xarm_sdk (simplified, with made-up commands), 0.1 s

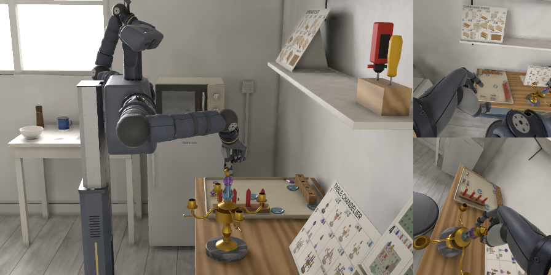R 371 -320 308, -1 -2 -100, 42 91 -2, 3, tips 1 34 124, 28 60 125, 7 45 69, -10 42 62, -22 41 56. L 120 381 686, 17 -62 -77, -97 -26 -1, 27, tips 15 -18 124, 15 -76 125, 6 -44 74, -10 -40 66, -21 -39 59. Base. Camera 108 -1798 829, 12 96 -26, 99 -12 1
right.set_servo_cartesian([371.3, -320.4, 307.9, -178.8, -0.3, 155.1])
right.set_gripper_position(31)
right.move_thumb(1.2, 33.9, 124.3)
right.move_index(28.3, 59.9, 125.1)
right.move_middle(6.6, 44.8, 69.1)
right.move_ring(-9.7, 42.0, 62.3)
right.move_little(-21.7, 40.7, 56.1)
left.set_servo_cartesian([119.6, 380.5, 686.4, -179.3, -39.9, -75.4])
left.set_gripper_position(238)
left.move_thumb(14.7, -17.9, 124.0)
left.move_index(15.4, -75.7, 125.2)
left.move_middle(6.4, -43.9, 74.3)
left.move_ring(-10.0, -40.2, 66.0)
left.move_little(-21.4, -39.4, 59.2)
base.move(0.0, 0.0, 0.0)

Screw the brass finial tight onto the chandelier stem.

right.set_servo_cartesian([371.4, -320.3, 307.8, -178.7, -0.3, 155.0])
right.set_gripper_position(0)
right.move_thumb(11.2, 39.9, 122.3)
right.move_index(22.8, 53.4, 122.0)
right.move_middle(6.6, 44.8, 68.8)
right.move_ring(-9.7, 41.9, 62.0)
right.move_little(-21.4, 40.7, 55.7)
left.set_servo_cartesian([119.8, 380.5, 686.4, -179.3, -39.9, -75.4])
left.set_gripper_position(239)
left.move_thumb(14.6, -18.0, 124.0)
left.move_index(15.5, -75.0, 125.2)
left.move_middle(6.4, -43.9, 74.4)
left.move_ring(-10.0, -40.2, 65.4)
left.move_little(-20.7, -39.6, 59.3)
